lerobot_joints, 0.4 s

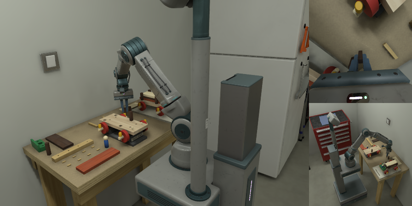R joints -10 36 -35 93 24 58 7, 585 -131 54, 0 0 -100, 64 77 0, 13. Torso joints 457. Base. Camera -415 743 575, 62 -71 -35, -76 -64 -5
{"j1.pos": -10.4, "j2.pos": 36.4, "j3.pos": -35.0, "j4.pos": 93.3, "j5.pos": 23.7, "j6.pos": 58.0, "j7.pos": 7.4, "grip.pos": 12, "t1.pos": 456.7, "forward.pos": 0.0, "left.pos": 0.0, "turn_left.pos": 0.0}

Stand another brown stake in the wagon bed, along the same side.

{"j1.pos": -13.5, "j2.pos": 29.7, "j3.pos": -35.5, "j4.pos": 92.6, "j5.pos": 18.7, "j6.pos": 63.8, "j7.pos": 6.0, "grip.pos": 0, "t1.pos": 456.7, "forward.pos": 0.0, "left.pos": 0.0, "turn_left.pos": 0.0}
